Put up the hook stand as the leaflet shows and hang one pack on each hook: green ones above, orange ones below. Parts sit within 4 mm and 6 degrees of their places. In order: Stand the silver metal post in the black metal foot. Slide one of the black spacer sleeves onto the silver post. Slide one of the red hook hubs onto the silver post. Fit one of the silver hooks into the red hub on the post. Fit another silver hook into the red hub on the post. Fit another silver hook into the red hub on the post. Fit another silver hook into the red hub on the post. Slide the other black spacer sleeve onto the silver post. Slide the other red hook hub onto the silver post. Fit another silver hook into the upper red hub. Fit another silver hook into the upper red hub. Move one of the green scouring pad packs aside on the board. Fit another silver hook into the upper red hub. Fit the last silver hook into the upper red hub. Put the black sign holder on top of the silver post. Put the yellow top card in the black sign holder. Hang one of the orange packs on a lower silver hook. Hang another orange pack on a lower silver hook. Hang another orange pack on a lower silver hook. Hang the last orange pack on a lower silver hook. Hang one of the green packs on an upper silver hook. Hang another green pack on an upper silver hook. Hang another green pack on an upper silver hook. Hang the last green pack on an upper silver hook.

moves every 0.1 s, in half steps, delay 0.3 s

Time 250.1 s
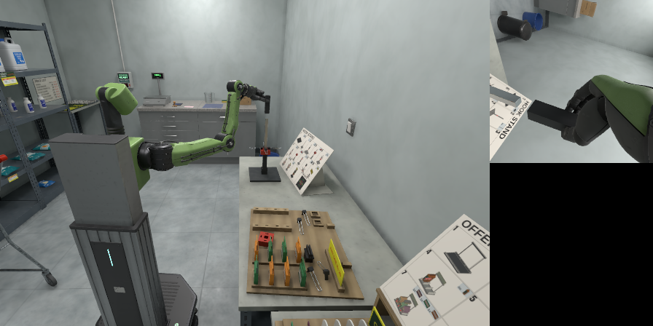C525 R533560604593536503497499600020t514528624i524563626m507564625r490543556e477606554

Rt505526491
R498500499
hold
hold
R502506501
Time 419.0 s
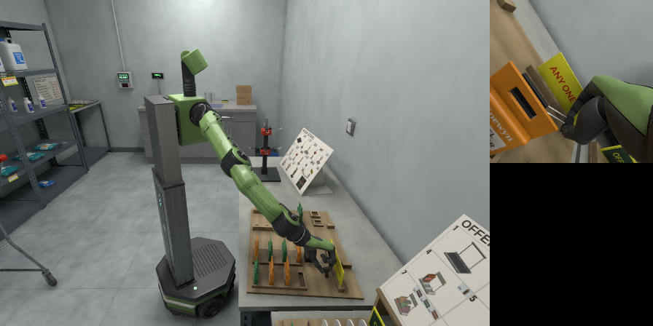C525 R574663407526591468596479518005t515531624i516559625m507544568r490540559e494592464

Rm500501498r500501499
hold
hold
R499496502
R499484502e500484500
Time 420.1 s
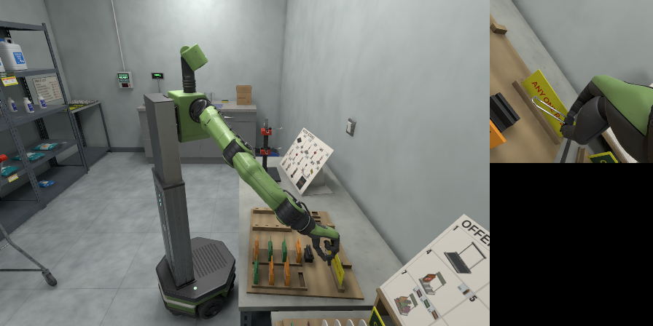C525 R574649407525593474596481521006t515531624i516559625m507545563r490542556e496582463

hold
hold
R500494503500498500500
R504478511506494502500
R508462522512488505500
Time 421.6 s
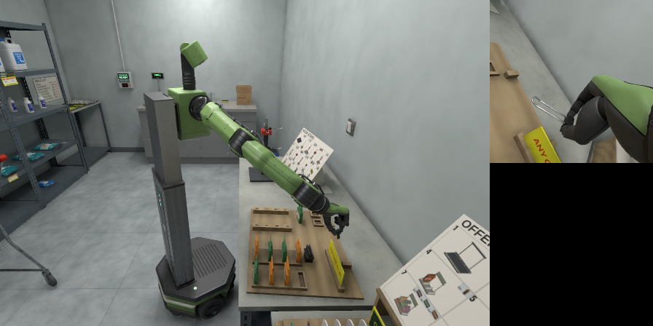C525 R590643432529595486589479541006t515531624i516559625m507545563r490542556e502572465

R531502594495486491500
R525500594495486491500
R521496596495486491500
R519490599493488489500
R515486601493488489500
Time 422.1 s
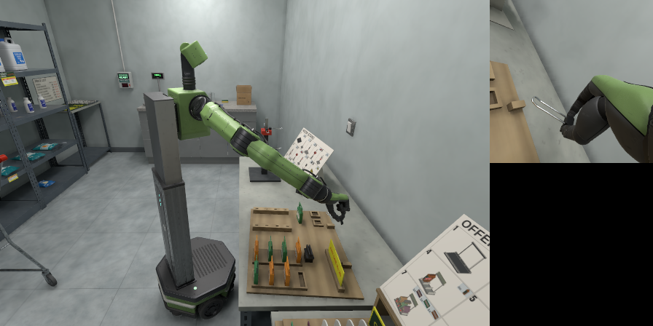C525 R601645457538591485581475553006t515531624i516559625m507545563r490542556e503571466

R506484602494486492500
R493492596494486495500
R478506586493486496500
R459528570493486502500
R442546556495484506500
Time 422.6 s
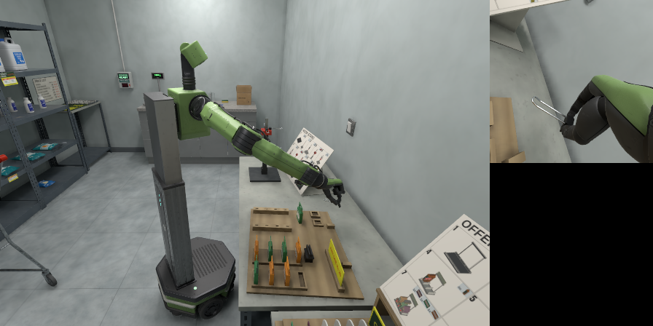C525 R606643483547587485571472564006t515531624i516559625m507545563r490542556e505570466

R432554550495484509500
R428552549494484510500
R426548550494484510500
R425544549497482510500
R423538545497482510500
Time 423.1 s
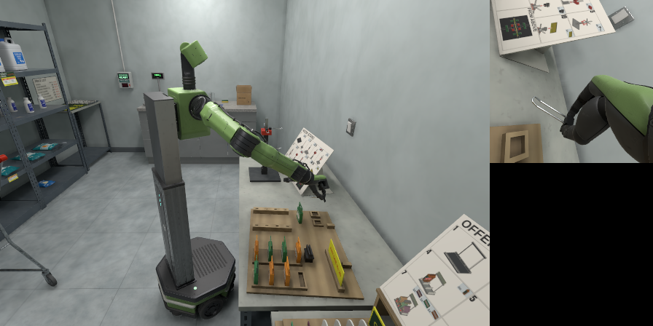C525 R594651502547587486563478575006t515531624i516559625m507545563r490542556e503572465

R420534545497484510500
R417530546497484510500
R419524544497484510500
R432516534496488507500
R452510523499492504500
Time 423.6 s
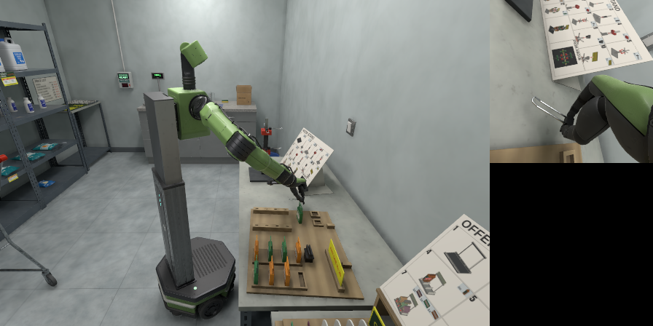C525 R573663515541590488552487585006t515531624i516559625m507545563r490542556e499575464

R475504511
R493502502500498503500
hold
R502500501
hold
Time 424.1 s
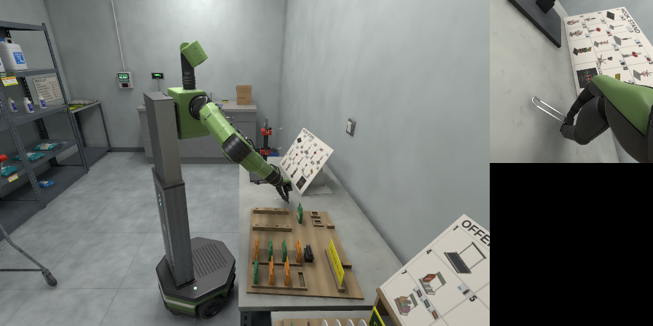C525 R558667523538592490544491589006t515531624i516559625m507545563r490542556e496577463

hold
R500502500t503513496m500500499r500501500
R500510500e498512499
R500516500e498516499
Re500512500
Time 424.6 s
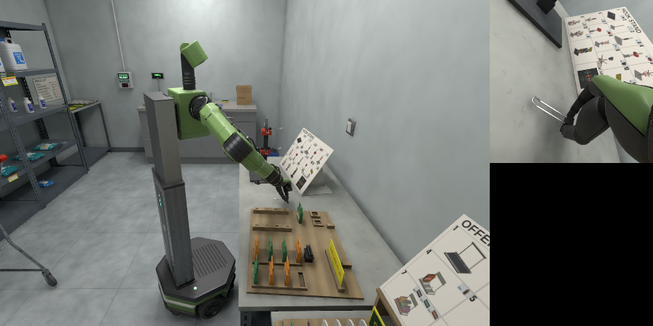C525 R558667523537593491544492590006t515531624i516559625m507545563r490542556e497576463

R502502501
hold
hold
Rt501512497i502489497
Rt500505499i500495499
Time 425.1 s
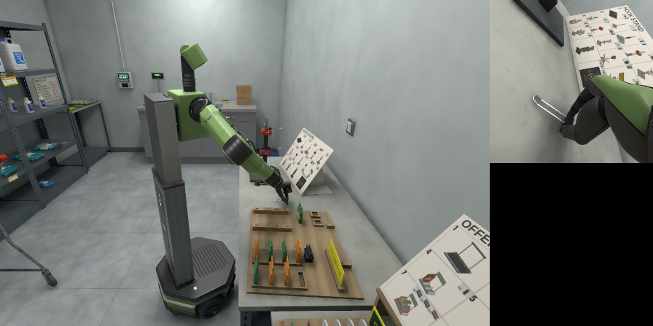C525 R558669523537593491544492590006t517531624i516559625m507545562r490543556e497578463

Rt500499500i500501500
Rt500498500i500501500
Rt500497500i500503500
Rt500496500i500504500
Rt500494500i500508500m500500502r500499503
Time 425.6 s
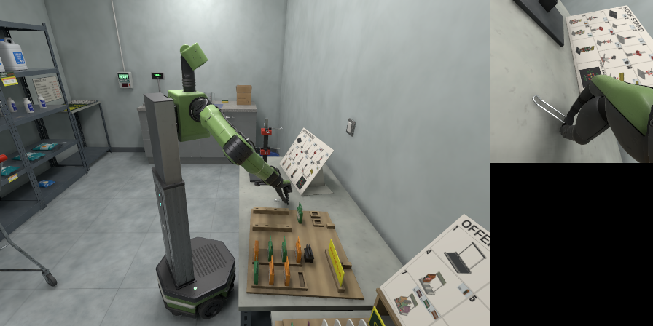C525 R558669523537593491544492590008t516530624i516561625m507545562r490543556e497578463

Rt499496500i499507500m500499507r500499505
R499500502m500499508r500499505
Rm499498508r500499506
Ri500501500m499500505r500499505
R500500500m500500503r500499504
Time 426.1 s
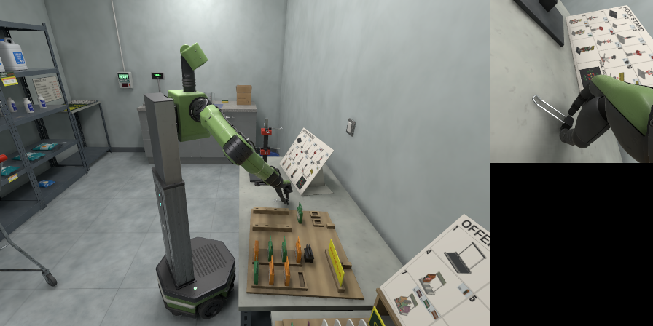C525 R558669523537593491544492590017t516524624i515569626m507544567r490542560e497578463

Rm500501502
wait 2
R500498500
R500486500e498488499
R499470502e497472500
R499456502e504456501
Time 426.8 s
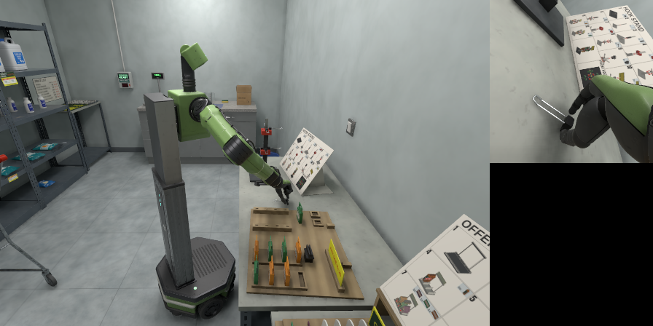C525 R558670523537593491544492590019t515524624i515571626m506544574r490541566e497579463

R498448499e509448502
R498448499e506448502
R498456499e497458500
R498470499e490474497
Re493492499
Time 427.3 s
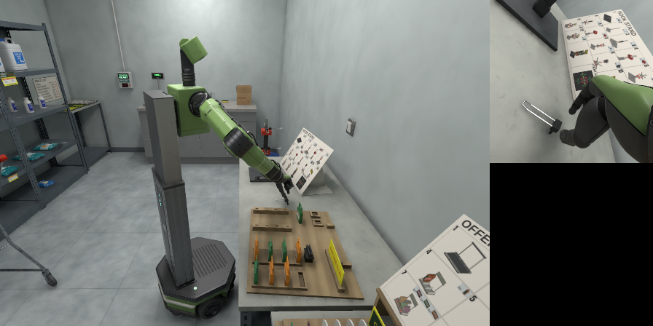C525 R558661524536593490544492590019t515524624i515571626m506544574r490541566e497570463

R500498500
hold
hold
hold
R518486500496502492500t500498501i500501500
